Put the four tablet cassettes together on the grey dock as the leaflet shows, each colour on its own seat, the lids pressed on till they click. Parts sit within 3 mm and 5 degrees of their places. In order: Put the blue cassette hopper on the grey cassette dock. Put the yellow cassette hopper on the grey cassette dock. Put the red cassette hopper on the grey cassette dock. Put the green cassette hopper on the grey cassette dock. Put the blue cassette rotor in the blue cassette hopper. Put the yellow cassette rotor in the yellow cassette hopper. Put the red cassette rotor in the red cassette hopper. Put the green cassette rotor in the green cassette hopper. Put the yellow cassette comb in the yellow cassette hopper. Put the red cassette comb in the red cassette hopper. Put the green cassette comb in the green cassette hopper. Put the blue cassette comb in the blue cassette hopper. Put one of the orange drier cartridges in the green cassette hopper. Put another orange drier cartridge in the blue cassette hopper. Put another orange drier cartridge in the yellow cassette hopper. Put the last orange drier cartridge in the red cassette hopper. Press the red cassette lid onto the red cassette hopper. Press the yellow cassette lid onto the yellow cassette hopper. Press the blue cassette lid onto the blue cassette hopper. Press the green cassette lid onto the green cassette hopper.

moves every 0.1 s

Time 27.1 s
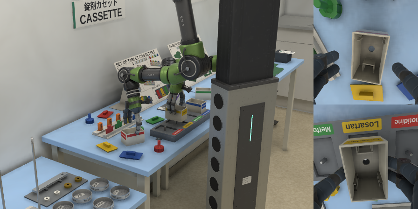C520 R524682743500600500446500416053t500466645i512536647m488536647e599608729 L473687702491598515548518414082t500550646i512451647m488451647e539605663

R503509501499500501500
R503514500
R501515500
R501514500
R501510500
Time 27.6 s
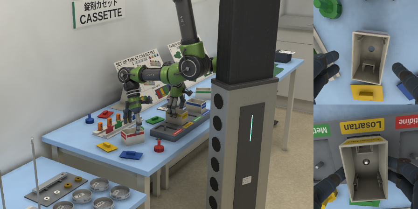C520 R525686743499600499446499416053t500466645i512536647m488536647e599608729 L473687702491598515548518414082t500550646i512451647m488451647e539605663

R501507500
R501504500
hold
hold
hold
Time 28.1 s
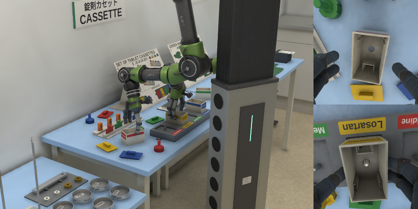C520 R525689744499600499446499416054t500465645i512536647m488536647e598608730 L473687702491598515548518414082t500550646i512451647m488451647e539605663

Rt500507499i500494499m500494499
R500499500t500499500i500499500m500499500
Rt500498500i500501500m500501500
Rt500497500i500503500m500503500
R501496500t500497500i500504500m500504500
R501492500t500492500i500508500m500508500
R502482502t500488500i500511500m500511500
R504472507500499500500
